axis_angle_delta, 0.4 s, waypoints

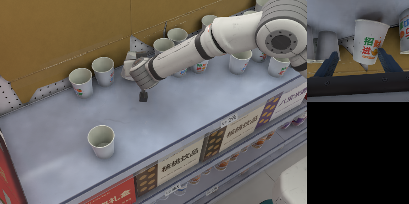R 705 311 87, 74 -33 -58, 41 91 0, 82. Camera 16 679 833, 54 -33 -78, -52 -85 0

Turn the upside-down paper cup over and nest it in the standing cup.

position: -2.8 3.7 -0.3; rotation: 0.00 0.03 1.00 14.2
